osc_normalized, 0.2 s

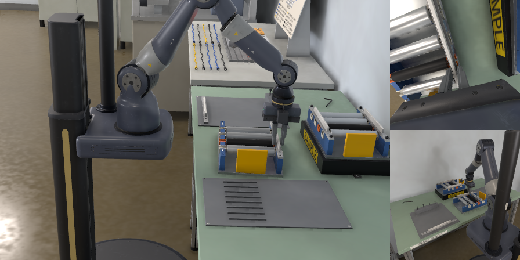R 512 -134 72, 0 0 -100, 100 -7 0, 15. Base. Camera 184 -1636 756, 4 92 -40, 100 -3 4

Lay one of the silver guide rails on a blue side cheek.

[0.000, 0.000, 0.000, 0.000, 0.000, 0.000, 0.63, 0.000, 0.000, 0.000]
